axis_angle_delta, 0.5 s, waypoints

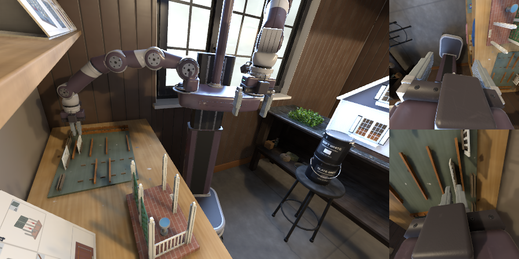R 80 -737 951, 0 0 -100, 27 -96 0, 13. L 414 1 1243, 0 0 -100, 0 -100 0, 94. Base. Camera 947 -291 1448, -87 17 -46, 14 98 11

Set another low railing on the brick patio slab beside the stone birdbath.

right position: -0.3 -0.1 -3.3; rotation: 0.92 0.40 0.02 0.4
left position: 0.0 -0.1 0.0
base: 0.0 0.0 0.0
